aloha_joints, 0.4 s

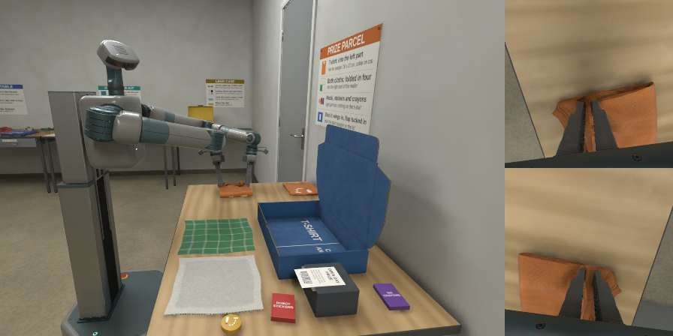R joints 77 -22 -98 71 -108 92 -86, 491 250 800, 13 -14 -98, 0 99 -14, 16. L joints 73 39 -82 81 -92 86 41, 647 248 800, -14 -14 -98, 0 -99 14, 13. Torso joints 678. Base. Camera 463 -1284 1302, 13 96 -26, 99 -13 1
[1.266, 0.678, -1.424, 1.422, -1.604, 1.500, 0.711, 0.11, 1.347, -0.377, -1.713, 1.247, -1.879, 1.598, -1.496, 0.12, 0.678, 0.000, 0.000, 0.000]

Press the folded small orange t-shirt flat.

[1.266, 0.689, -1.425, 1.423, -1.607, 1.501, 0.702, 0.23, 1.347, -0.394, -1.712, 1.223, -1.880, 1.592, -1.503, 0.23, 0.678, 0.000, 0.000, 0.000]
